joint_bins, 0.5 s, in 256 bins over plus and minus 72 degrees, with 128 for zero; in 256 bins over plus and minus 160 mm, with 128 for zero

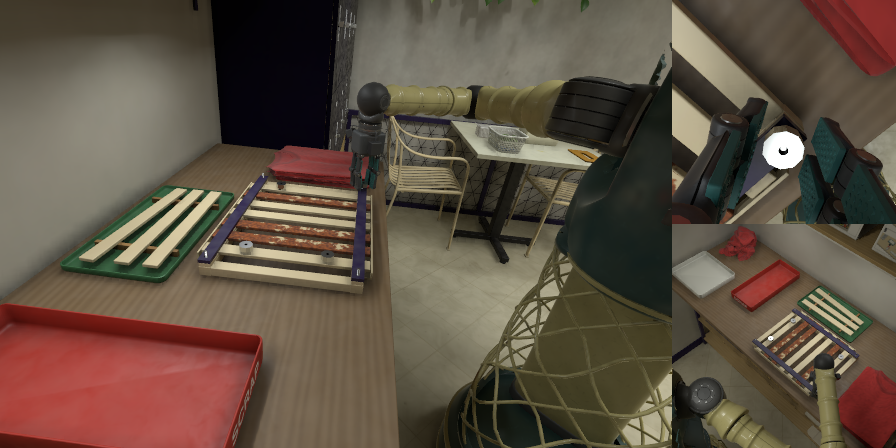R joints 102 134 79 132 83 94 108, 223 -672 64, -1 0 -100, -94 33 1, 36. Torso joints 634. Base. Camera 971 -38 457, -62 -61 -49, -73 68 8

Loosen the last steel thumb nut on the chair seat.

129 128 128 128 127 129 155 46 128 128 128 128
